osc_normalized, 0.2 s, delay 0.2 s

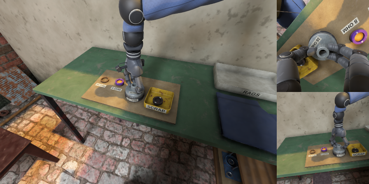R 593 13 70, 0 1 -100, 90 44 0, 25, tips 0 -26 159, 15 22 160, -15 22 160. Camera 137 -4 492, 71 -1 -71, -1 -100 0

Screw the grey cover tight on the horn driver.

[-0.002, 0.000, 0.000, 0.000, 0.000, 0.213, 0.61, 0.000, -0.024, 0.004, 0.000, 0.024, 0.003, 0.000, 0.026, 0.003]
